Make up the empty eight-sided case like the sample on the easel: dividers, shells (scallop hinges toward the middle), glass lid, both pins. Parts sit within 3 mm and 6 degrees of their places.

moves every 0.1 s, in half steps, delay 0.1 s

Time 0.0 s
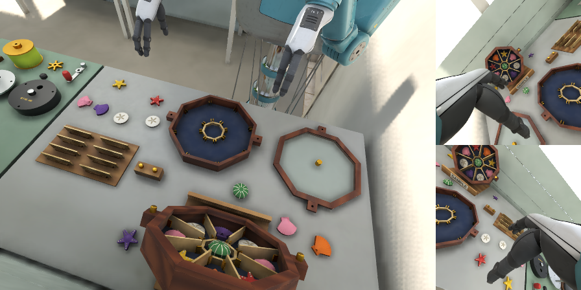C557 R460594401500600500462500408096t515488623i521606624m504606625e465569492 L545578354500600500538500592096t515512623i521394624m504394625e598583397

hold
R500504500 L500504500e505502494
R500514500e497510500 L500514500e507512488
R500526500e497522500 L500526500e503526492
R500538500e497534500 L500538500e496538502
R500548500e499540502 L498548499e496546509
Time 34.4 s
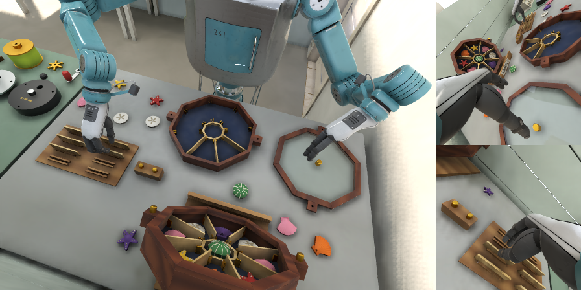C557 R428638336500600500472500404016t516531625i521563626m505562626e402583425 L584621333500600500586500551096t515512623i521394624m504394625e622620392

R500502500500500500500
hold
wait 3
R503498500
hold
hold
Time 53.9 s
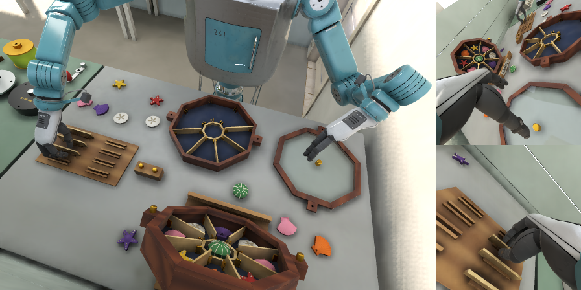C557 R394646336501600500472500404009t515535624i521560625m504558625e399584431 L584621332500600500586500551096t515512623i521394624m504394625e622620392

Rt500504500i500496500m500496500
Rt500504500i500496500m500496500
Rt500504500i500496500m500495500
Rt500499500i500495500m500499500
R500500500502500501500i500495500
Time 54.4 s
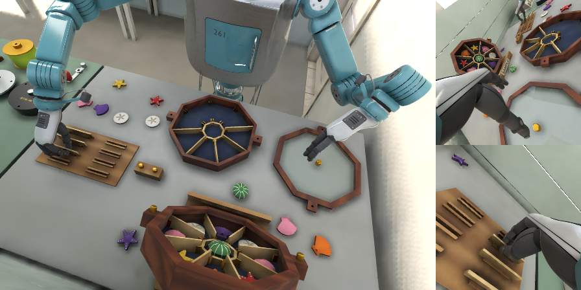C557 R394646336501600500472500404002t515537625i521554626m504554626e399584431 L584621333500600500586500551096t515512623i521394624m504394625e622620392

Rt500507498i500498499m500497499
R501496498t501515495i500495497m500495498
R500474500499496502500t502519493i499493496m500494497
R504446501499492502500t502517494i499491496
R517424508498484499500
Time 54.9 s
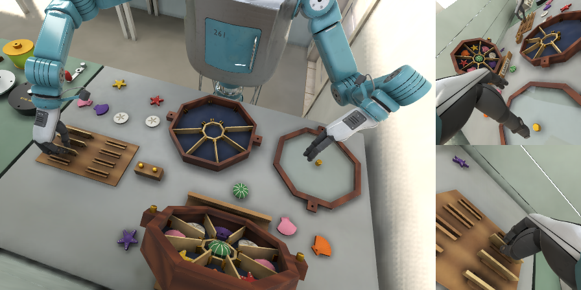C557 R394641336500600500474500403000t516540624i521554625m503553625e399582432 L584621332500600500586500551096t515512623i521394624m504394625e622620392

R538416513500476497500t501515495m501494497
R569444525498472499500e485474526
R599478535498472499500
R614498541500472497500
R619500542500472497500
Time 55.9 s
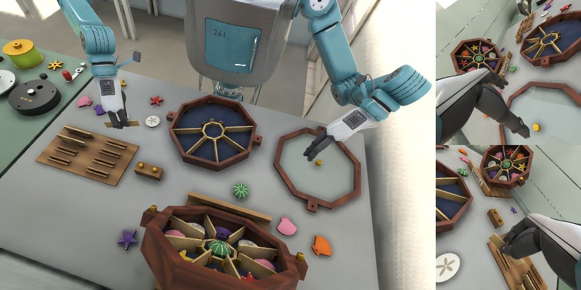C557 R446629354503600497523497403000t516540624i521554625m504553625e395577438 L584621333500600500586500551096t515512623i521394624m504394625e622620392

R617502541498474499500e513506470
R617500541498472499500
R617500541498472499500
R617500541498472499500
R617500541497472498500
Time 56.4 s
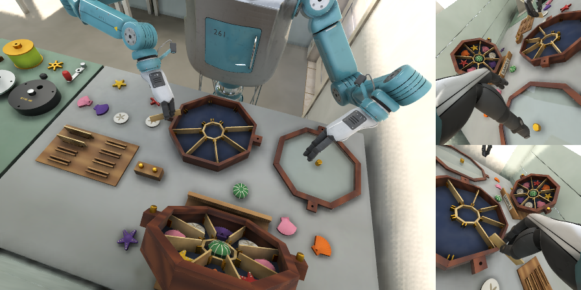C557 R477629365504600496546495411000t516540624i521554625m504553625e401580427 L584621333500600500586500551096t515512623i521394624m504394625e622620392

R617500541497474498500e545510436
R617500541498474499500e552504431
R616500539498474499500
R614502541498472499500
R610506540498472499500
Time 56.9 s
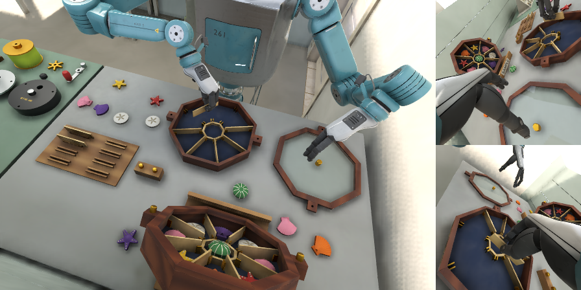C557 R511630377506600495568493427000t516540624i521554625m504553625e416583409 L584621333500600500586500551096t515512623i521394624m504394625e622620392

R601514536496474499500
R566530525496478499500
R529540512498484499500
R506528502
R500510500
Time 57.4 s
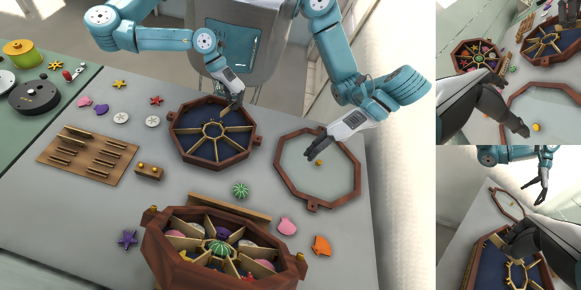C557 R522636382507600494578491438000t516540624i521554625m504553625e427589403 L584621332500600500586500551096t515512623i521394624m504394625e622620392

hold
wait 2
R500500500
R500500500500498500500
R500502500499490504500e502484494
R500506500501486508500
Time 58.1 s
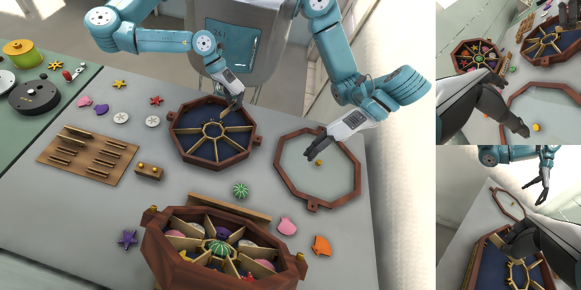C557 R523636382507600495579491439000t516540624i521554625m504553625e427588403 L584621333500600500586500551096t515512623i521394624m504394625e622620392

R502514501500490507500
R502518501500496503500
R502522504
R503522502
R502522501
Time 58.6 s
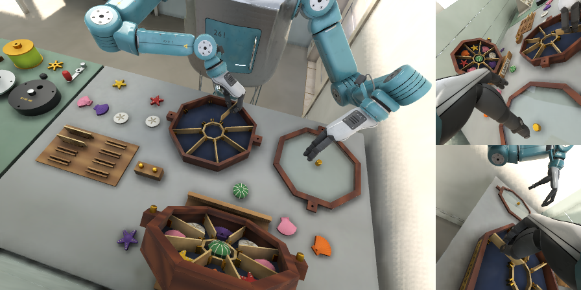C557 R523641382503600495583495444000t516540624i521554625m504553625e428589402 L584621333500600500586500551096t515512623i521394624m504394625e622620392

R500522500
R498522499
R500520500
R500514500
hold
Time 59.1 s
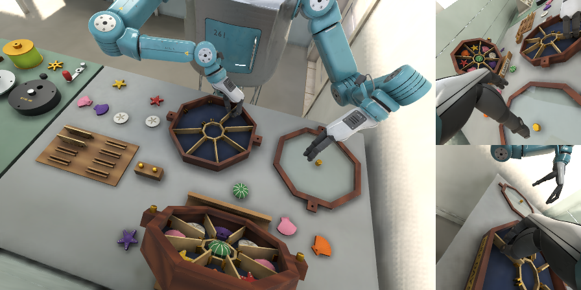C557 R523646382503600495582495444000t516540624i521554625m504553625e428593403 L584621333500600500586500551096t515512623i521394624m504394625e622620392

hold
Rt500511496i500493497m500495497
R500502500501500498500t500504499i500497499m500498499
Rt500499500i500501500m500501500
R498502499500500500500t500499500m500501500
Rt500499500i500502500m500502500
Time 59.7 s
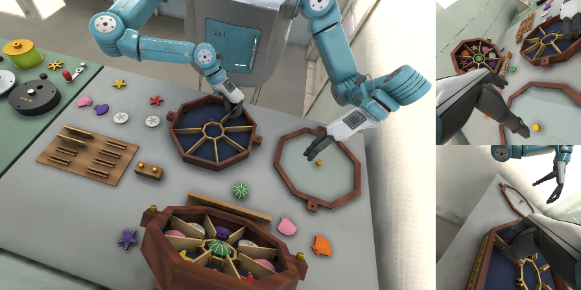C557 R523646382504600495583494444002t515538625i521555625m504554625e428593403 L584621333500600500586500551096t515512623i521394624m504394625e622620392

R500496500499500502500t500498500i500503500m500503500
R500470500t500495500i500506500m500507500
R496444499500504500500t500494500i500506500m500507500
R469436492501514498500i500504500e475454506
R439444481503526500500
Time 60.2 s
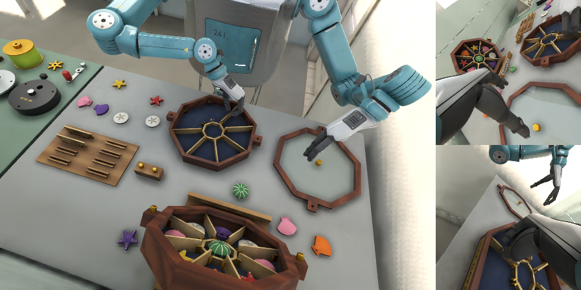C557 R522639382503600495581494442014t515533625i521561625m504561625e426587403 L584621332500600500586500551096t515512623i521394624m504394625e622620392

R408466473503532500500
R390488467503532500500
R379498464503532500500
R378502463502532501500e429484574
R378502463502532501500e440482573
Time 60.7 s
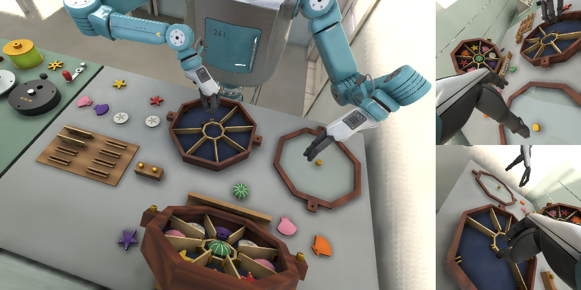C557 R492633373503600496559495420016t515531625i521562625m504562625e407582419 L584621333500600500586500551096t515512623i521394624m504394625e622620392

R379500464502532501500e449484571
R379500464503532500500
R379500464502532501500
R378500466502532501500
R379500464502532501500
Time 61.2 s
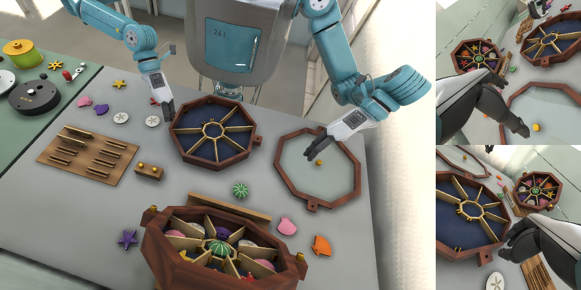C557 R463633364502600497536497407016t515531625i521562625m504562625e396579436 L584621333500600500586500551096t515512623i521394624m504394625e622620392

R378500463502532501500
R378502463502532501500e488490529
R379500464502532501500e492488521
R379500464502532501500
R379500464502534501500
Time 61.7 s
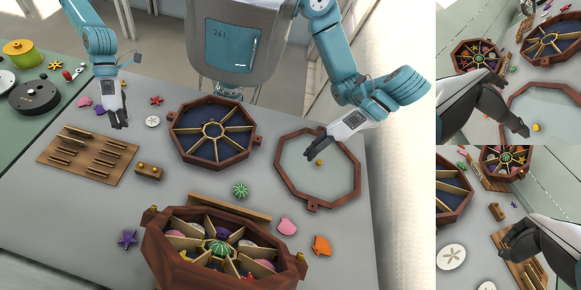C557 R427633354501600499505499400016t515531625i521562625m504562625e393577443 L584621332500600500586500551096t515512623i521394624m504394625e622620392

R379500464502534501500
R381504465500532503500
R391510468500530503500
R424524478500524503500
R458534486500518500500
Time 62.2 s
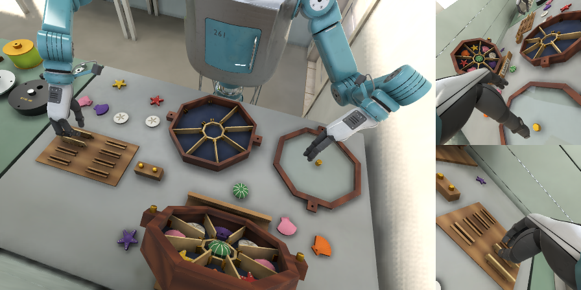C557 R399635345500600500477500403016t515531625i521562625m504562625e394578441 L584621332500600500586500551096t515512623i521394624m504394625e622620392

R483526492499510502500
hold
hold
R502500501
Re500492500
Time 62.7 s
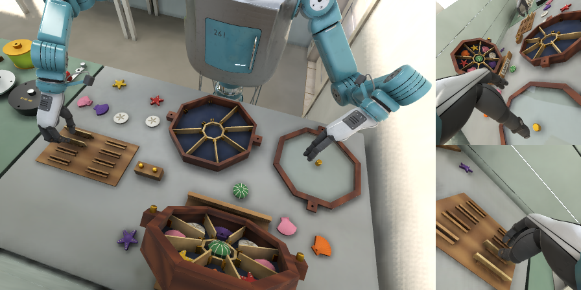C557 R397638344500600500473500404016t515531625i521562625m504562625e395580440 L584621333500600500586500551096t515512623i521394624m504394625e622620392

hold
hold
hold
R500518500
R500534500
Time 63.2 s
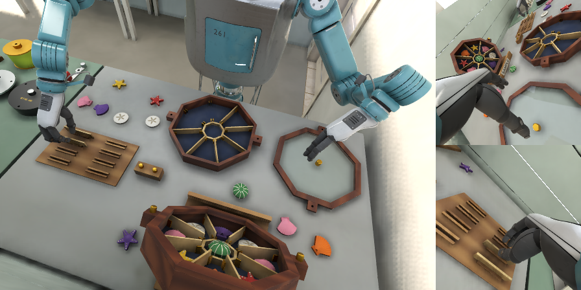C557 R397639344500600500473500404016t515531625i521562625m504562625e395579440 L584621332500600500586500551096t515512623i521394624m504394625e622620392

R500540500501502498500
R500532500
R500518500500500500500
hold
hold
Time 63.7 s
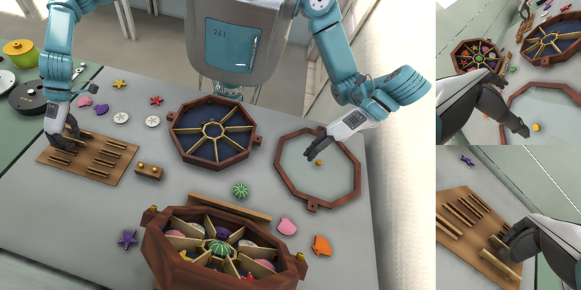C557 R397646345500600500472500404016t515531625i521562625m504562625e396582439 L584621333500600500586500551096t515512623i521394624m504394625e622620392

hold
Rt500506500i500496500m500495500
R500500500498500499500
Rt500506500i500495500m500495500
Rt500505500i500495500m500494500
Rt500505500i500495500m500495500
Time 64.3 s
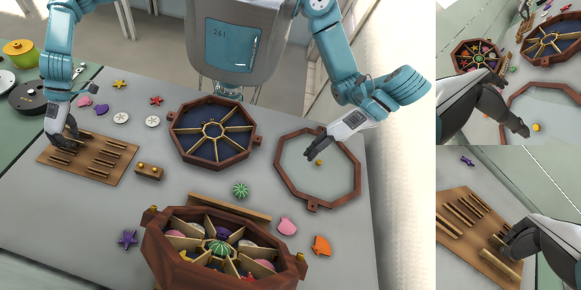C557 R397646345501600499472500404004t515538625i521557625m504556626e395582439 L584621333500600500586500551096t515512623i521394624m504394625e622620392

Rt500505500i500495500m501494500
R500500500502500501500t500503499i500497500m501498499
Rt500509497i499496498m501497498
Rt501515494i499493496m500495497
R500496500t502519493i499491496m500494497
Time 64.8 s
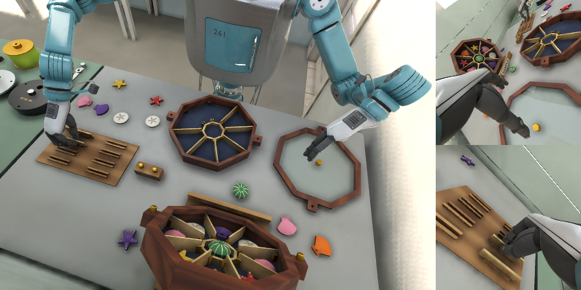C557 R397646345500600500472500404000t515540625i521554625m504554626e396582439 L584621332500600500586500551096t515512623i521394624m504394625e622620392

R500474500500502500500
R503446500t502517493i499490496
R521422506499508502500
R542416514498512503500
R576444525498512503500e494476511
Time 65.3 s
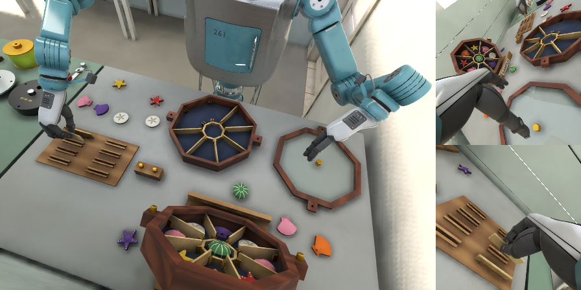C557 R401632346499600499467499406000t515540624i520554625m504554626e394577441 L584621332500600500586500551096t515512623i521394624m504394625e622620392

R608480533499512502500
R620498537499512502500
R622500537497512500500
R624502538498512499500
R624502538498512499500e525504444
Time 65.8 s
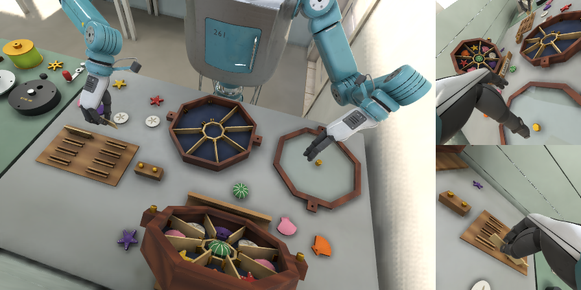C557 R435629357497600497456496410000t515540624i520554625m504554626e396577436 L584621333500600500586500551096t515512623i521394624m504394625e622620392

R622500537500512500500e535502431
R621500539499512502500e545506421
R621500539499512502500e558514413
R621502539499512502500e575518407
R624500538498512499500e589498405
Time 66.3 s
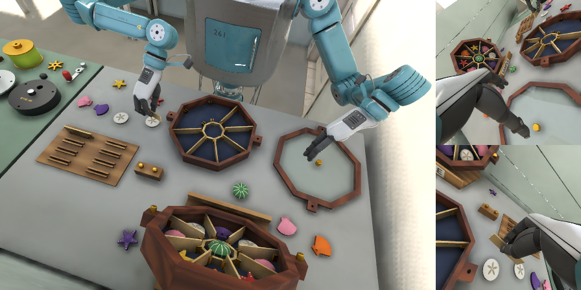C557 R464629366496600495448493415000t515540624i520554625m504554626e410580415 L584621332500600500586500551096t515512623i521394624m504394625e622620392

R624502538498512499500e608466403
R616506535499512502500e619454412
R603514533499512502500e623460430
R569530522497510500500e590476457
R532542511498506499500e553490480
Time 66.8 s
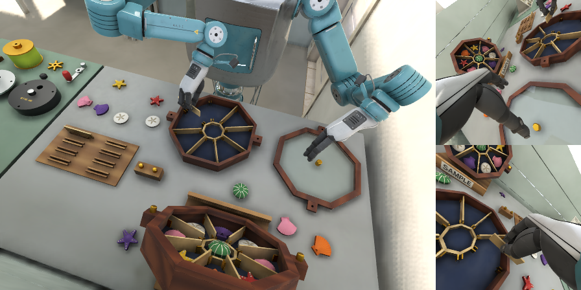C557 R491633374494600493439491421000t515540624i520554625m504554626e438572395 L585621332500600500586500551096t515512623i521394624m504394625e622620392

R508530503t501516494e520498493
hold
R501500498
R500500500500500500500
hold
R500502500502498501500
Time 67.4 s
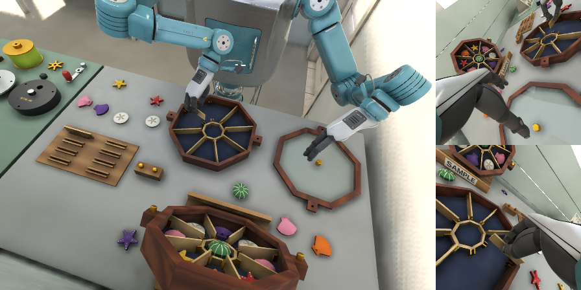C557 R492637375494600493438491422000t515540624i520554625m504554626e441571394 L584621333500600500586500551096t515512623i521394624m504394625e622620392

R501502498504494501500
R501506498506492499500
R500516497
R497522500
R498522503
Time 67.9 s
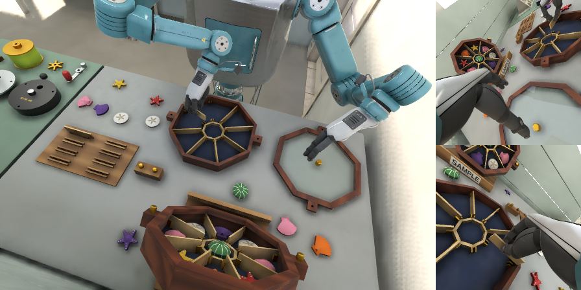C557 R492639375495600495442493419000t515540624i520554625m504554626e440573395 L584621333500600500586500551096t515512623i521394624m504394625e622620392

R498520503
R499520502
R500522500
R500524500
R500518500
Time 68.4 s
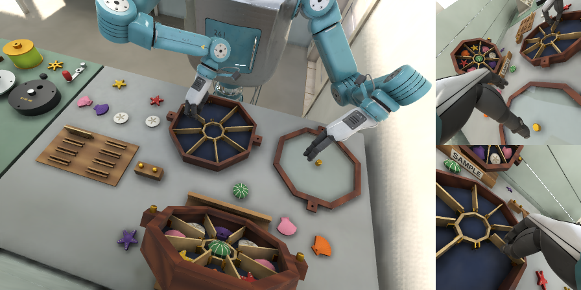C557 R492645375495600495442493419000t515540624i520554625m504554626e440577395 L584621333500600500586500551096t515512623i521394624m504394625e622620392

R500508500
hold
hold
Rt501508497i500495498m500497498
R500502500498500499500t501500500i500499500m500499500
Rt500499500i500501500m500501500
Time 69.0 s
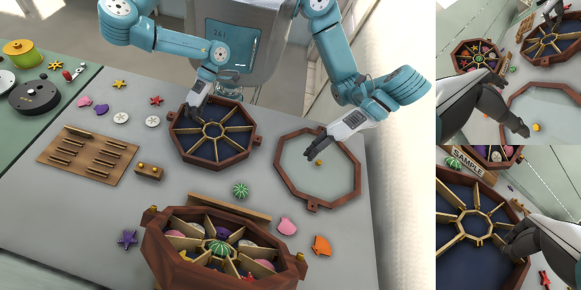C557 R492646375495600495442493419001t515539625i520555626m504554626e440577395 L584621333500600500586500551096t515512623i521394624m504394625e622620392

Rt500499500i500502500m500502500
R500502500502500501500t500498500i500502500m500503500
R500496500t500498500i500503500m500503500
R500470500t500493500i500507500m500507500e497474500
R494442498500498500500t500494500i500505500e489458504
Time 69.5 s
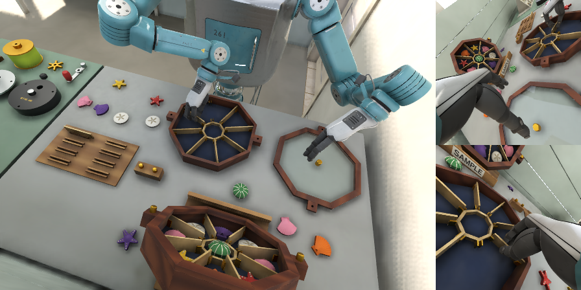C557 R492644375495600495442493419009t515536625i520559625m504559626e440575395 L584621332500600500586500551096t515512623i521394624m504394625e622620392

R466434492501494498500m500504500e458432519
R432446484503490500500i501501500m500501500e424424538
R400468477503488500500e399444561
R380488473503488500500e380480583
R373498469501488498500
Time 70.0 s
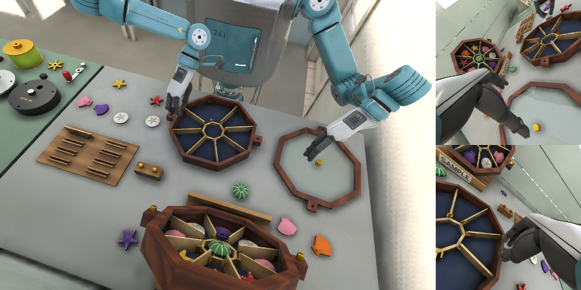C557 R472633370496600497449495414016t515531625i521562625m504563626e419562407 L584621333500600500586500551096t515512623i521394624m504394625e622620392

R370500470501488498500
R372500471501488498500
R372500471503488500500e430500603
R372500471503486500500e447504593
R373500469501486498500e461506581
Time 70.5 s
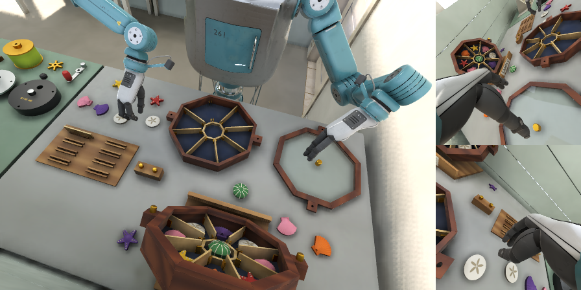C557 R435633362498600499460498408016t515531625i521563625m504563626e398563433 L584621333500600500586500551096t515512623i521394624m504394625e622620392

R373500469501488498500e472508567
R373498469501488498500e483504550
R376504472501488498500e488506536
R383508472500488500500e494508518
R414524481500490500500e498512503
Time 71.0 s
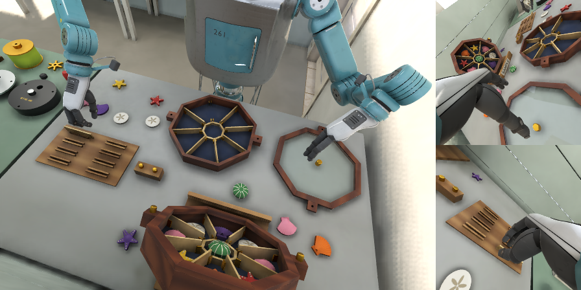C557 R406634354500600500469500405016t515531625i521563625m504563626e393565445 L584621333500600500586500551096t515512623i521394624m504394625e622620392

R451534488500492500500
R481526496
hold
hold
hold
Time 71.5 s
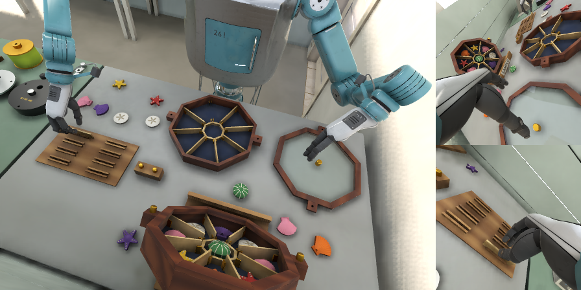C557 R399638353500600500473500404016t515531625i521563625m504563626e393567444 L584621333500600500586500551096t515512623i521394624m504394625e622620392

R500502500
R500512500
R500526500
R500536500
R500536500
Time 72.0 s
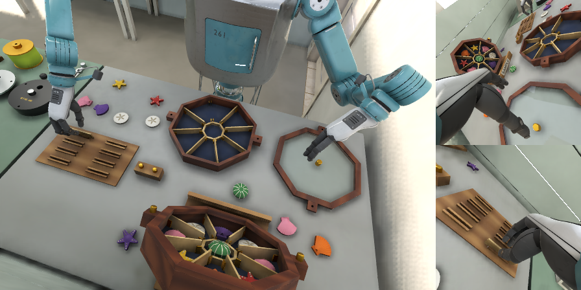C557 R399643353500600500473500404016t515531625i521563625m504563626e393568443 L584621332500600500586500551096t515512623i521394624m504394625e622620392

R500526500
hold
R500502500
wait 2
Rt500506500i500495500m500494500
hold
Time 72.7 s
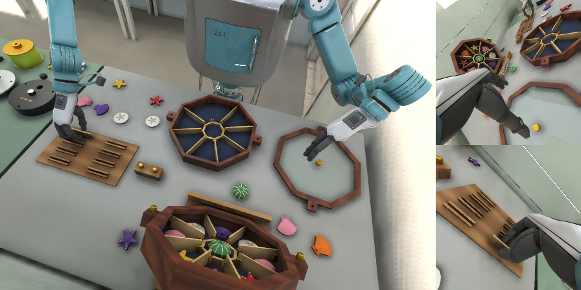C557 R399646353500600500473500404014t515532625i521562625m504561626e394570443 L584621332500600500586500551096t515512623i521394624m504394625e622620392

Rt500506500i500495500m500494500
Rt500505500i500495500m500494500
Rt500505500i500495500m500494500
Ri500494500
Rt500505498i499497499m500497498
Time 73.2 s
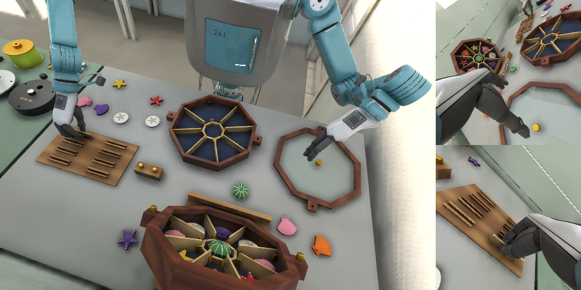C557 R399646353500600500473500404001t515538625i522554626m504554627e394570443 L584621333500600500586500551096t515512623i521394624m504394625e622620392

R500502500500502500500t501512495i499495497m501496497
Rt502518493i499492496m501495497
R500496500500500500500t502518493i499490496m501494497
R500472500500494500500m500493497
R503444500500486500500
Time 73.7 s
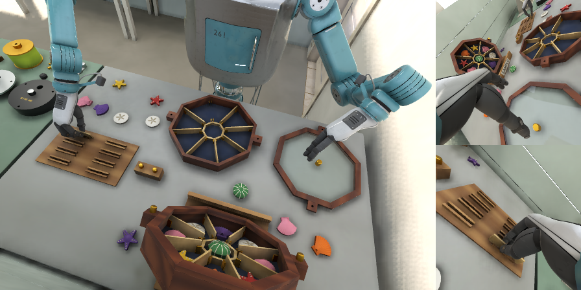C557 R399644353500600500473500404000t515540624i521554625m504554626e393569443 L584621332500600500586500551096t515512623i521394624m504394625e622620392

R516422505500470500500e495470526
R534418511500454497500
R569446522500446497500
R602480531500442497500
R618498536500442497500
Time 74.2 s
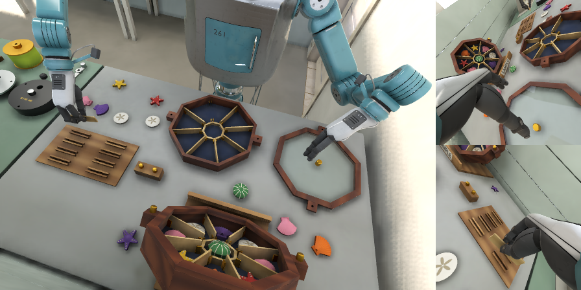C557 R413629357502600500513500401000t515540624i520554625m504553626e392565450 L584621333500600500586500551096t515512623i521394624m504394625e622620392

R621500539500444497500e500496500
R621500539500446497500
R621500539500446497500
R624502538501444496500
R622502537499444494500
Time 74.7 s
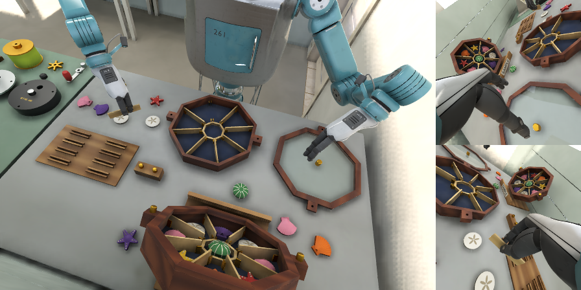C557 R445629368504600500560498420000t515540624i520554625m504553626e393565446 L584621333500600500586500551096t515512623i521394624m504394625e622620392

R621502539498446496500e515492454
R621500539498446496500
R621500539498444496500
R620502537498444496500
R620500537497446498500t501516494e541502423
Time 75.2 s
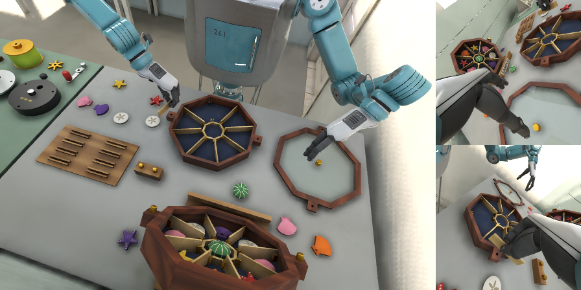C557 R480629379506600501593495464000t515540624i520554625m504553626e399564431 L584621332500600500586500551096t515512623i521394624m504394625e622620392

R620500537495446496500e553502417
R612506537496446495500e559512419
R599516532496448495500
R563530520498458496500
R528540509497472498500
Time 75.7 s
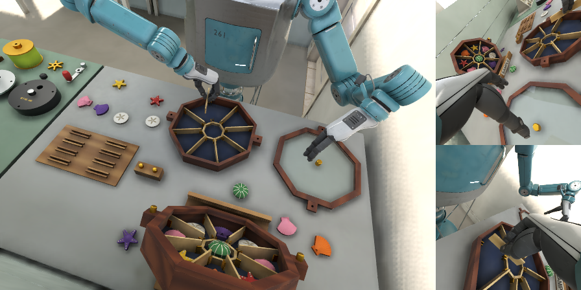C557 R504634387509600501599491507000t515540624i520554625m504553626e413569411 L585621332500600500586500551096t515512623i521394624m504394625e622620392

R506528502498486499500
hold
hold
R500500500
hold
R499502502500496500500
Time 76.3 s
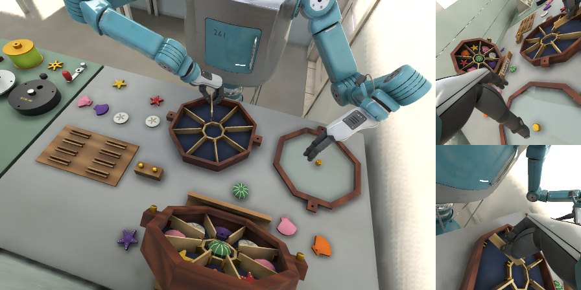C557 R504636387509600501599491511000t515540624i520554625m504553626e414572410 L584621332500600500586500551096t515512623i521394624m504394625e622620392

R499504502500488500500
R499510502500488500500
R499516502500494500500
R499522504
R499522504
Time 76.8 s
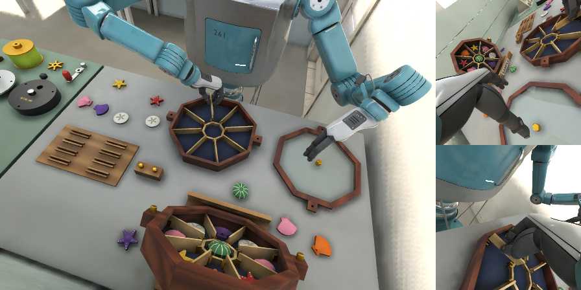C557 R504640387509600502598491517000t515540624i520554625m504553626e415576410 L584621333500600500586500551096t515512623i521394624m504394625e622620392

R500522503
R502522501e505504496
R500522500
R498522499
R500518500
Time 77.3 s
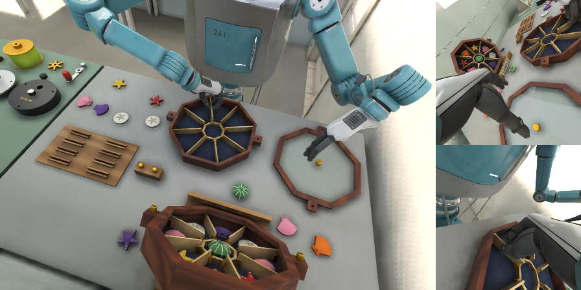C557 R504645388509600502598491517000t515540624i520554625m504553626e416578409 L584621333500600500586500551096t515512623i521394624m504394625e622620392

hold
Rt500516494
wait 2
Rt500508497i500495498m500497498
R500502500502498501500t501500500i500499500m500499500
Rt500499500i500501500m500501500
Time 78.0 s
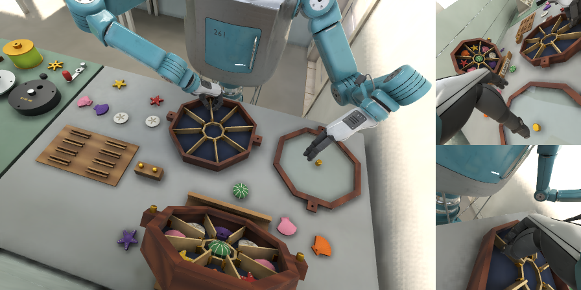C557 R504646388509600501598491518000t515539624i521554625m504553625e416578409 L584621333500600500586500551096t515512623i521394624m504394625e622620392

R500502500500500500500t500499500i500502500m500502500
Rt500499500i500502500m500503500
R500496500t500498500i500503500m500503500
R500470500499500502500t500493500i500507500m500508500
R500444500499500504500t500494500i500506500m500506500
